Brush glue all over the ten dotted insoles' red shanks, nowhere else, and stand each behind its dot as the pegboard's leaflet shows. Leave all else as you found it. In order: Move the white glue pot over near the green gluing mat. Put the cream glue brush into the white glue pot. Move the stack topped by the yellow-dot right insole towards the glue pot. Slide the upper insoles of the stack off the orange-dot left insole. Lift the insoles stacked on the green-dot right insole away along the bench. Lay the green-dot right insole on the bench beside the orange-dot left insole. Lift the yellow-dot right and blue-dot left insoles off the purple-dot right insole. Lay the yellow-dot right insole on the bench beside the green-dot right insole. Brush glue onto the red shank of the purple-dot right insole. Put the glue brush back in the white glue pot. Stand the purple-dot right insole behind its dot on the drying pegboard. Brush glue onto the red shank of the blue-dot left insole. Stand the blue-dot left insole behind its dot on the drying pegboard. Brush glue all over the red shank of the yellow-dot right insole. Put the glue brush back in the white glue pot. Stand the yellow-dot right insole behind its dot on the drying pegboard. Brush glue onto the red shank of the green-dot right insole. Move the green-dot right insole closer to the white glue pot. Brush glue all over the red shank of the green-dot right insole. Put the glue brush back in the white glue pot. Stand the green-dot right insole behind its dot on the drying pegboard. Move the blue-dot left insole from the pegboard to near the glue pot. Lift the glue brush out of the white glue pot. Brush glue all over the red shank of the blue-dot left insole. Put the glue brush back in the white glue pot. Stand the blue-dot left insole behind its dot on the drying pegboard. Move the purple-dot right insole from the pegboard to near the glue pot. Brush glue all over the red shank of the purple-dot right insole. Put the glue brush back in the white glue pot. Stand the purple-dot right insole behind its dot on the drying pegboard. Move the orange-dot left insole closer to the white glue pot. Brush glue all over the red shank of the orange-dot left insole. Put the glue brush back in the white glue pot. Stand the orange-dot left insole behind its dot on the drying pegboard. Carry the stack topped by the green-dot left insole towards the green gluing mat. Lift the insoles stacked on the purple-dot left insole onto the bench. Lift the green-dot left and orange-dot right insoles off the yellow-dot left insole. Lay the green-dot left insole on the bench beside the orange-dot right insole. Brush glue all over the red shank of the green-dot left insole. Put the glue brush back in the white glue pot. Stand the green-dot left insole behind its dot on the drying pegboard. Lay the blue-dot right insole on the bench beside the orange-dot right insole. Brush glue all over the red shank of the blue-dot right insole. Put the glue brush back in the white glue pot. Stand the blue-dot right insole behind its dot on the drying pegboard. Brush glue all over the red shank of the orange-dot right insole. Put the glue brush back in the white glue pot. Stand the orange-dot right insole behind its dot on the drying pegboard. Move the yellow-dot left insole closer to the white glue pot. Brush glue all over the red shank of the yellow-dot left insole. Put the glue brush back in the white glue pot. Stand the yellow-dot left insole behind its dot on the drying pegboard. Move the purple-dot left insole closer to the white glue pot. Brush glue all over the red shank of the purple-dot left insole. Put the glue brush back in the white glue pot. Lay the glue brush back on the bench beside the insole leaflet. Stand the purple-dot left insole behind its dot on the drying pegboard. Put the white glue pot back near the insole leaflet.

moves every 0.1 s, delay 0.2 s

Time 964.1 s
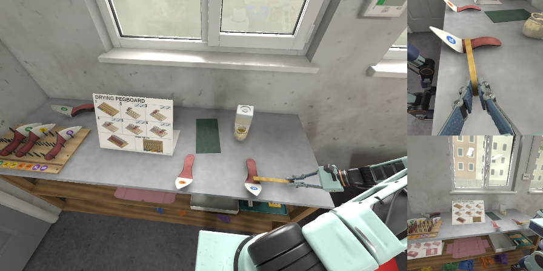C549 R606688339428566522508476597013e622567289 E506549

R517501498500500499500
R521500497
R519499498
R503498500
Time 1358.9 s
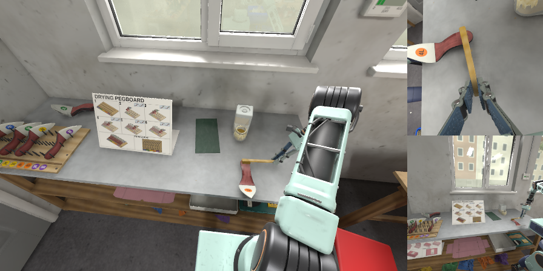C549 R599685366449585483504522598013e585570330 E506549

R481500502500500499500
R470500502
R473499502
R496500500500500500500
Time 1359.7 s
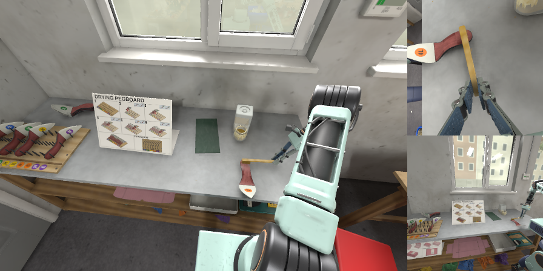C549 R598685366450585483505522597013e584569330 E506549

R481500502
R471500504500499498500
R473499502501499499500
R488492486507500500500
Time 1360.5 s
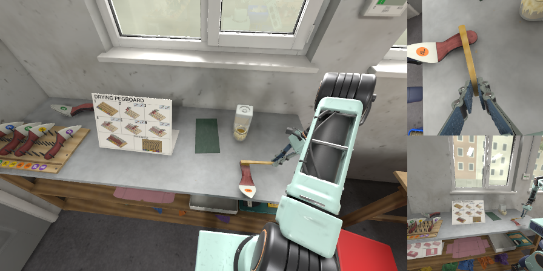C549 R595682360452588493505511599013e582556326 E506549

R501502481513500499500
hold
hold
hold
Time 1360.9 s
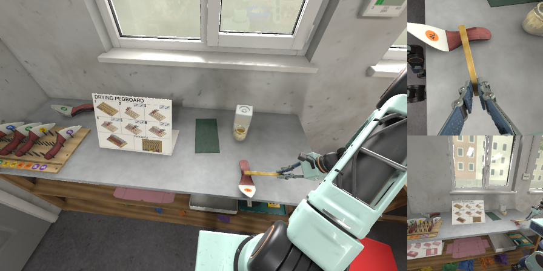C549 R596682345454585525505475597013e596543307 E506549

hold
R512500513491498501500
R520500524483497502500
R506502518486498501500
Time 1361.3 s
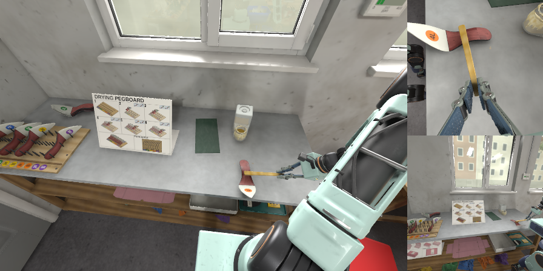C549 R596682345454586524505476597013e595543307 E506549

R489503506
R489502500
R499502500
R508502500
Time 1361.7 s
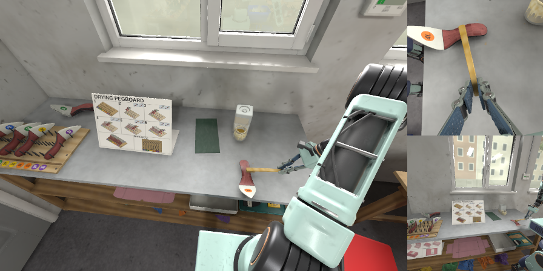C549 R599683351453588508502492600013e590550317 E506549

R514500499
R515499499500500499500
R513500500
R511500500500500499500
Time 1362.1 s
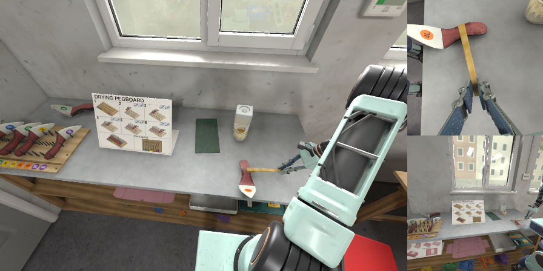C549 R601684351453588508502492600013e591551317 E506549

R509500499
R498498500
R485496501
R479498501
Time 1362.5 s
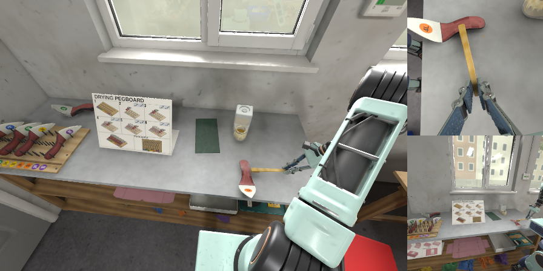C549 R606683351454588508502492600013e592552317 E506549

R480501501
R488503501
R499502500500500500500
R508501499
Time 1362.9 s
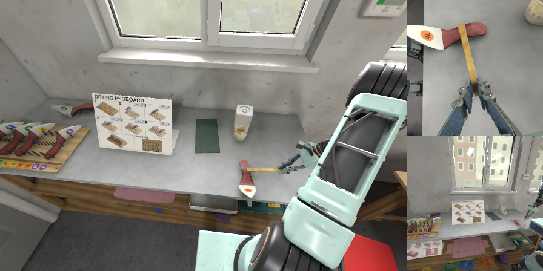C549 R600683352454588508502492600013e589549317 E506549

R514500499500500499500
R515500499
R514500500
R512500500
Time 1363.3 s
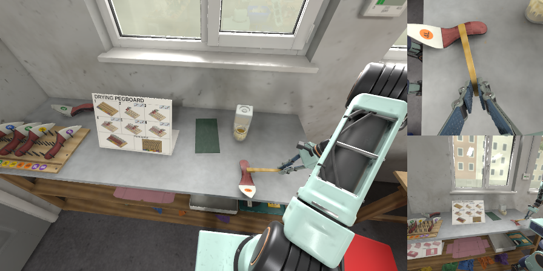C549 R601683352454589508502492600013e590550317 E506549

R508500499500500499500
R497498500
R486496501
R479498501
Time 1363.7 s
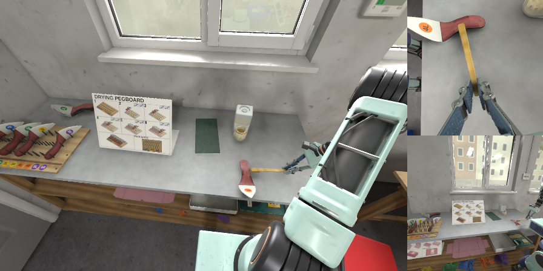C549 R606684351455589508502492600013e592551317 E506549

R479501501
R488502501
R500502501
R509501500
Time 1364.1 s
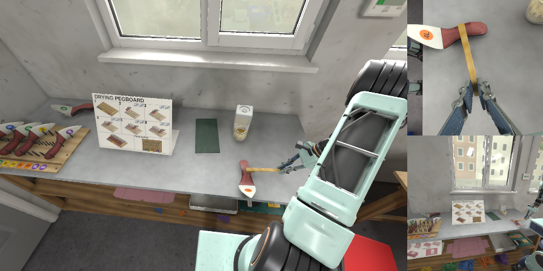C549 R599683352456589508502492600013e588548317 E506549

R514500499
R515500499500500499500
R513500499
R511500499
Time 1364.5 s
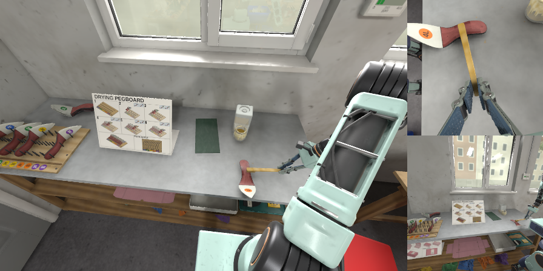C549 R600683352455589508502492600013e589549317 E506549

R508500500
R497498500
R486496500
R479498501500500499500
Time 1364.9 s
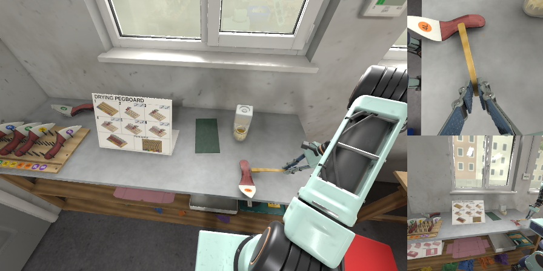C549 R606683352456590508502492600013e591551317 E506549

R479501501
R489502501
R500502501
R509502500
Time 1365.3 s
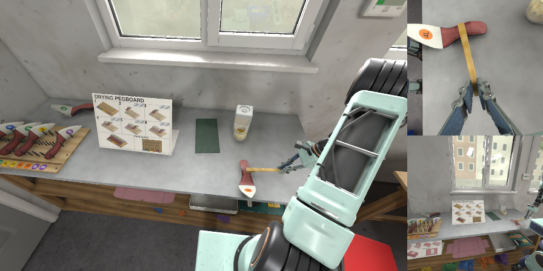C549 R598683351457590508502492600013e588547317 E506549

R514501499
R514500499500500499500
R513500499
R512500499
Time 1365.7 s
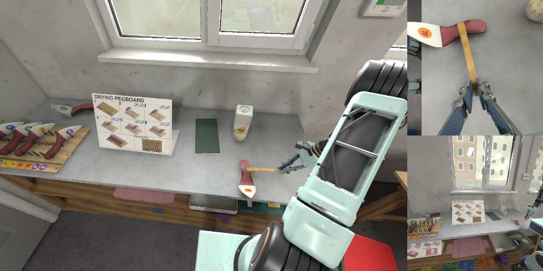C549 R601683352457590508502492600013e589549317 E506549

R509500499500501499500
R497498500
R485496501
R479498502
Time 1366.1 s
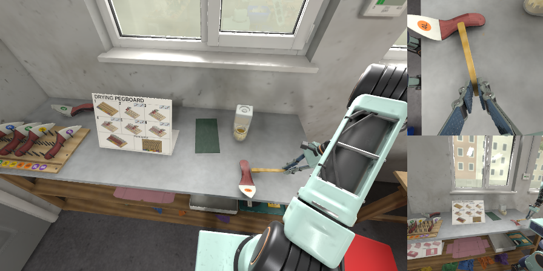C549 R606683351458590508502492600013e590550317 E506549

R480501502
R488502501
R498502500
R509501499
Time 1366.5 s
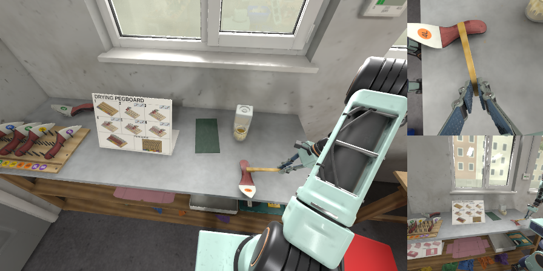C549 R599683352459591508503492600013e587546317 E506549

R514500499500500499500
R514500499
R513500500
R512500499
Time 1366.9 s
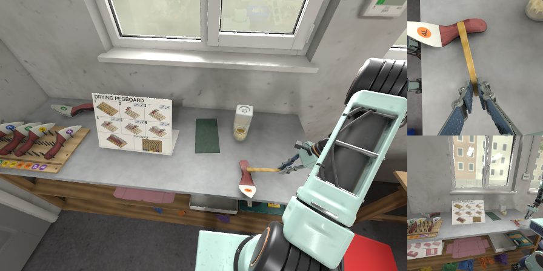C549 R601683352459591508502492600013e588547317 E506549

R509500499500500499500e500503502
R497498500
R485496501
R479498501
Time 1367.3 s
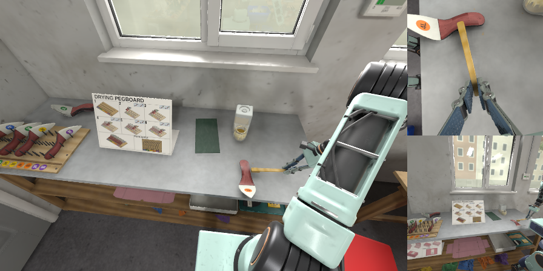C549 R606683351459591508502492600013e589549317 E506549

R480501501
R489503501
R500502501
R508501500
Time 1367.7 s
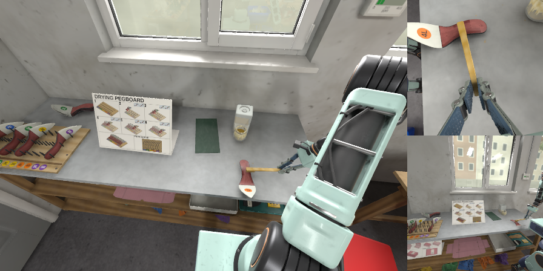C549 R598683352460591508502492600013e585546317 E506549

R514500499500500499500
R515500498
R513500498
R512500498
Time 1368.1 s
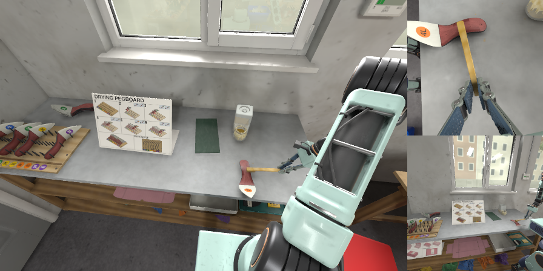C549 R601683352460591508502492600013e586547318 E506549

R508500500498500499500
R496496516489500500500
R483493532480500501500
R477498537480500500500
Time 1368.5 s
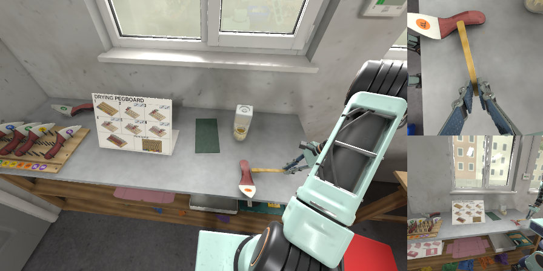C549 R606683351461592507502493600013e588549318 E506549

R479504532487500500500
R488504518494500500500
R495502506
hold
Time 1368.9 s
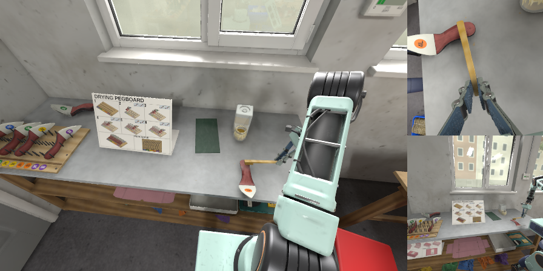C549 R598682365461590484502519598013e577561330 E506549

hold
R500492500
R499483502501500500500
R494474509502499497500
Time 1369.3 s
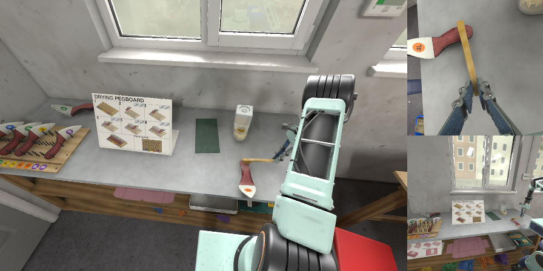C549 R597683366461590482502520598013e577562332 E506549

R488467518503498494500
R484464524503498492500
R482464525503498491500
R482464526504497491500
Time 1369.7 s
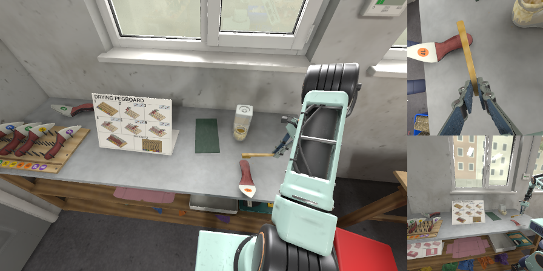C549 R594672370465592485502516599013e571553329 E506549

R482464526504497491500
R483464526504497491500
R482465526504497491500
R482465527504498491500
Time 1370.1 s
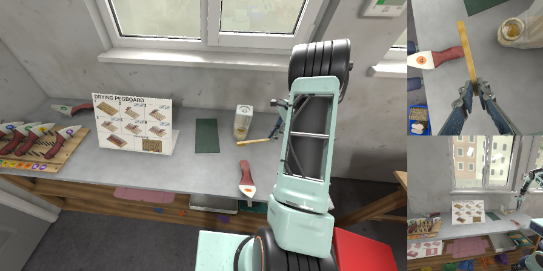C549 R586656382479597490500510599013e558543327 E506549

R482464527504498490500
R482464526504497491500
R484466524503497491500
R488475518502498493500
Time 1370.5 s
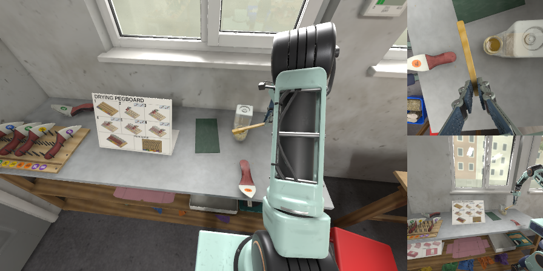C549 R578640393493600496497504600013e547537323 E506549

R492485512502499496500
R497493506
R499498502
hold
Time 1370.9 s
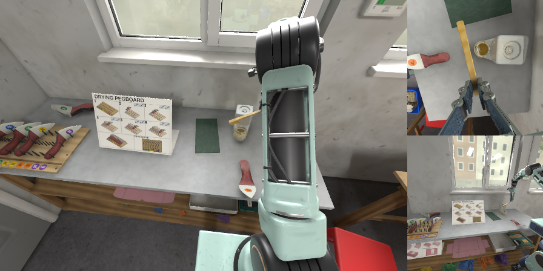C549 R572629401504600499494501600013e540535322 E506549

R500500500500500500500
R500500500500500499500
R499500502500500495500
R497500505501500490500
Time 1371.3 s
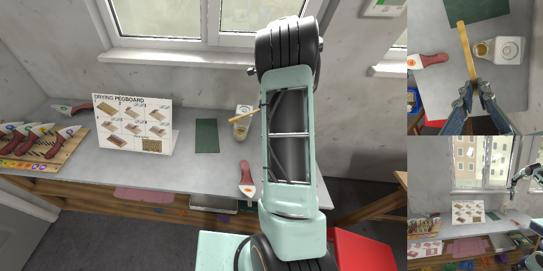C549 R572628402504600500494500600013e540535322 E506549

R496500507501500485500
R496499508501500482500e465508502
R496499508501500481500
R495500508501500481500
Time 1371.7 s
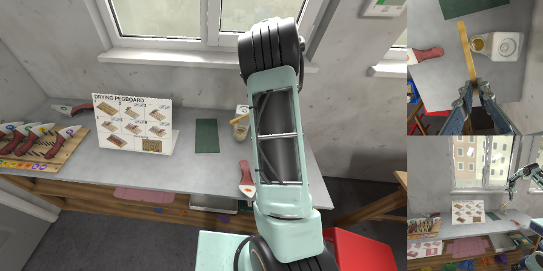C549 R571628404521598501494500600013e533536322 E506549

R496499508501500481500
R496499509501500481500
R495499508501500481500
R495500508501500481500
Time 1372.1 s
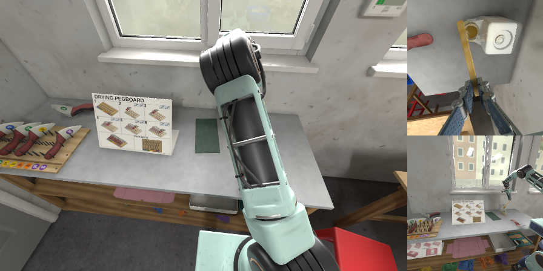C549 R569628408548588503494500600013e518542323 E506549

R495501508501500481500
R495505507501500483500
R495514505501500490500
R496522501
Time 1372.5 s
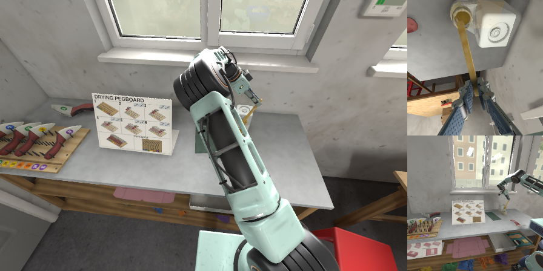C549 R567628411570571504494500600013e505553324 E506549

R498525500500500501500
R500525500500500504500
R502524500499500506500
R504522500499499507500
